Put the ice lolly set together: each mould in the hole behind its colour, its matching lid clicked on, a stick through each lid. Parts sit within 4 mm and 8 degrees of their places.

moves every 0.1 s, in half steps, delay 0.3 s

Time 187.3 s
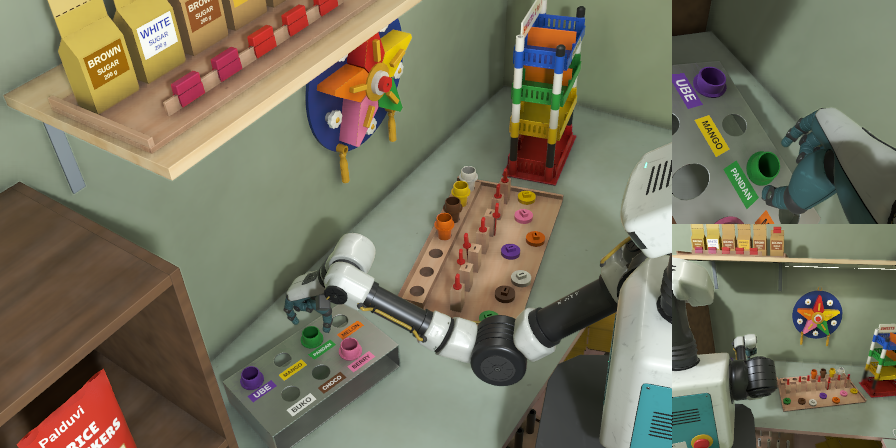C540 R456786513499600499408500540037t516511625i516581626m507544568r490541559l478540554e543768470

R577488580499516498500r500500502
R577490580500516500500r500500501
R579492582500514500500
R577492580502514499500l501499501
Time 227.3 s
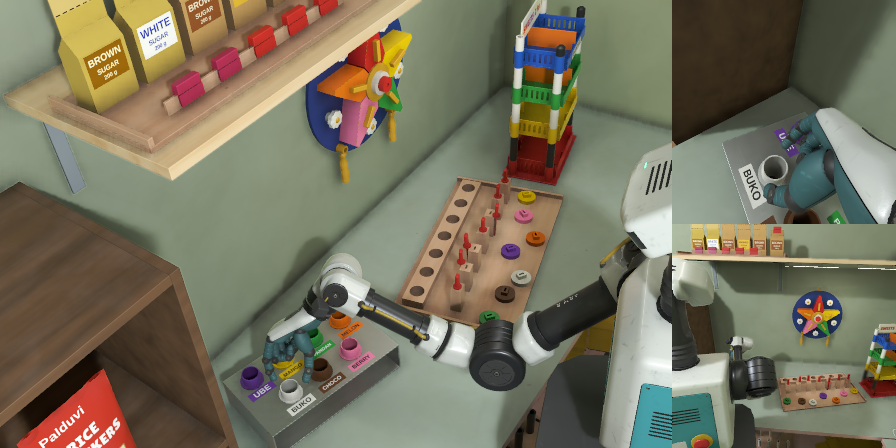C540 R446785479494589455401501517032t515514624i515578626m507543568r490541560l478540554e542767465

R590504565511528490500r500500502l500500501
R590508565511528490500r500500502l500500501
R589512563509528490500r500500502
R591514562509528490500r500500502
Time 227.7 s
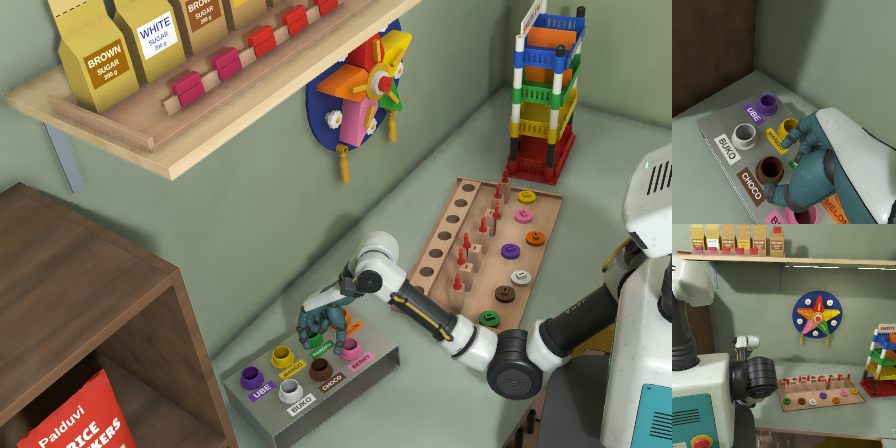C540 R463781492490592463407505537030t515516624i515578626m506543573r490541563l479539559e550775466

R589516561511528490500
R587518562511528490500
R587522562512528491500
R584524560512528491500
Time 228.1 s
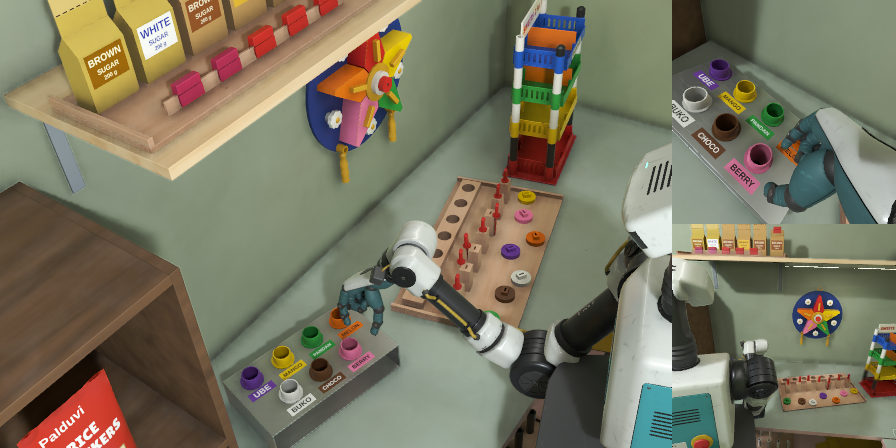C540 R482784506489595472418507556030t515516624i515578626m506543574r490541565l478539560e563782472

R584530559512528491500
R578538554510528492500
R568544545508526493500
R539528526506516493500
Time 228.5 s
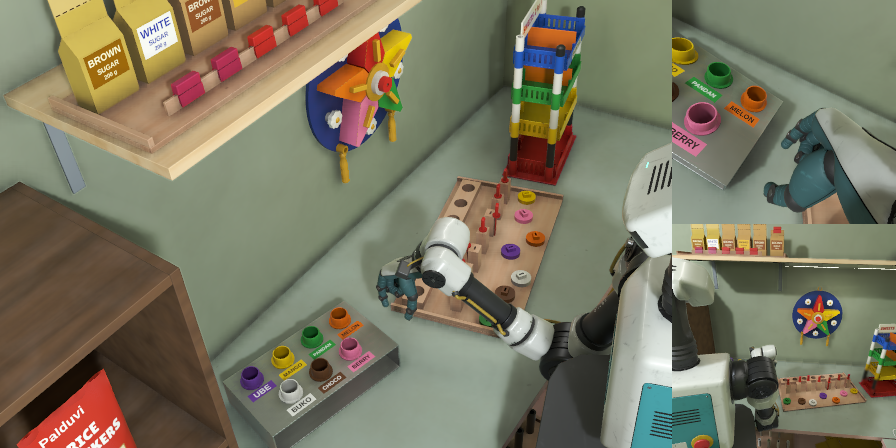C540 R501789520491598482432507573030t515516624i515578626m506543574r490541566l478539560e578787480

R514508508
hold
hold
hold
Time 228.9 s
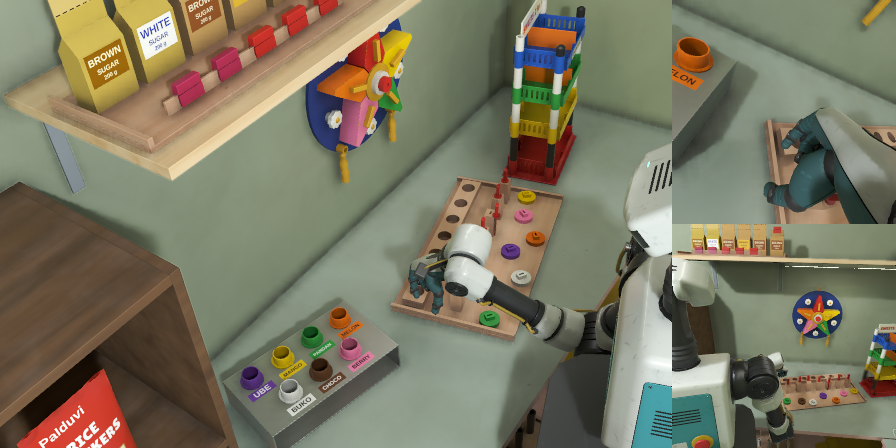C540 R515797531493599489446506584030t515516624i515578626m506543574r490541566l478539560e594788486

hold
R499498498
hold
hold
hold
